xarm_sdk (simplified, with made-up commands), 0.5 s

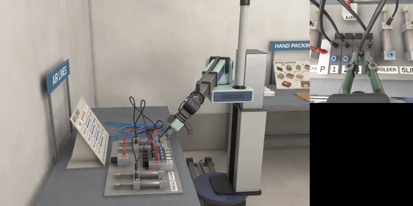R 510 667 940, 67 3 -75, 5 -100 0, 12. Base. Camera 632 2211 1591, -5 -96 -28, -100 6 -1
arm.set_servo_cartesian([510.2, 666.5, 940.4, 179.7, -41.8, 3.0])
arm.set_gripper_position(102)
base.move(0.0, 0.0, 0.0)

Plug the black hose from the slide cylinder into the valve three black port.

arm.set_servo_cartesian([548.5, 679.3, 918.9, 180.1, -44.8, 0.2])
arm.set_gripper_position(0)
base.move(0.0, -0.1, 0.0)
